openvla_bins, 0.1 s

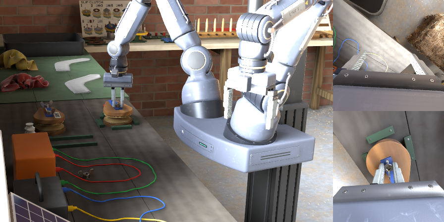R -191 -28 2194, -3 96 29, -100 -2 -3, 20. L 202 18 1372, -3 96 29, 76 21 -61, 110. Base. Camera 695, 3 -96 -29

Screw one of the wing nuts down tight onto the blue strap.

128 128 129 127 173 142 1 128 128 128 128 128 128 255 128 128 128
